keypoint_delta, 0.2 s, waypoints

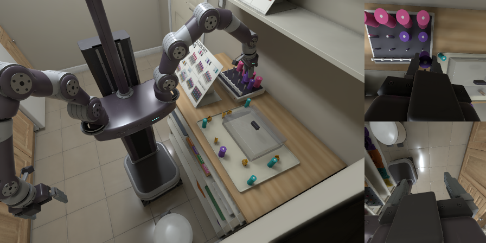R -481 697 160, 0 100 0, -86 0 -51, 94. L 383 653 865, 28 96 8, 28 -1 -96, 31. Base. Camera 840, 0 79 62, 100 0 0

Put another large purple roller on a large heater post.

R500500500500500500500500500 L502501553492499540505499479
